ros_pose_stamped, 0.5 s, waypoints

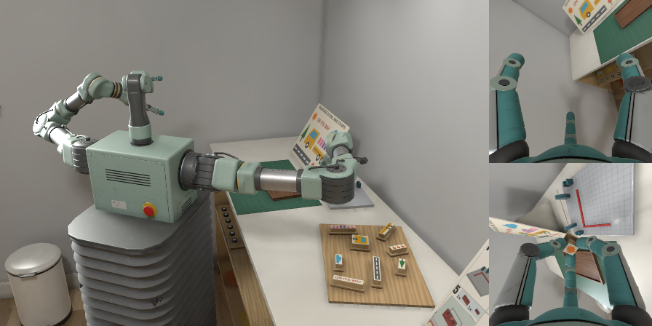R 480 -523 145, 72 10 -69, -65 46 -61, 20, tips 0 -16 146, 16 10 146, -16 10 146. L 438 190 365, 77 -52 -37, -64 -64 -43, 142, tips 0 82 147, 71 -41 147, -71 -41 147. Base. Camera -1076 -716 846, 86 31 -40, 33 -94 -1
right_pose: {position: {x: 0.4801, y: -0.5233, z: 0.1449}, orientation: {x: -0.493, y: 0.775, z: -0.162, w: 0.361}}
right_gripper: {position: 0.0198}
right_thumb: {thumb_x: 0.0000, thumb_y: -0.0161, thumb_z: 0.1464}
right_index: {index_x: 0.0159, index_y: 0.0101, index_z: 0.1465}
right_middle: {middle_x: -0.0159, middle_y: 0.0099, middle_z: 0.1463}
left_pose: {position: {x: 0.4382, y: 0.1898, z: 0.3647}, orientation: {x: 0.713, y: -0.421, z: 0.559, w: 0.032}}
left_gripper: {position: 0.1421}
left_thumb: {thumb_x: 0.0000, thumb_y: 0.0820, thumb_z: 0.1466}
left_index: {index_x: 0.0711, index_y: -0.0410, index_z: 0.1465}
left_middle: {middle_x: -0.0711, middle_y: -0.0411, middle_z: 0.1465}
base: {forward: 0.0000, left: 0.0000, turn_left: 0.000}

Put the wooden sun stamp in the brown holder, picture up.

right_pose: {position: {x: 0.5896, y: -0.3818, z: 0.1321}, orientation: {x: -0.736, y: 0.643, z: -0.087, w: 0.193}}
right_gripper: {position: 0.0051}
right_thumb: {thumb_x: 0.0000, thumb_y: -0.0151, thumb_z: 0.1461}
right_index: {index_x: 0.0120, index_y: 0.0095, index_z: 0.1453}
right_middle: {middle_x: -0.0120, middle_y: 0.0090, middle_z: 0.1450}
left_pose: {position: {x: 0.4383, y: 0.1901, z: 0.3646}, orientation: {x: 0.713, y: -0.421, z: 0.560, w: 0.032}}
base: {forward: 0.0001, left: 0.0000, turn_left: 0.001}
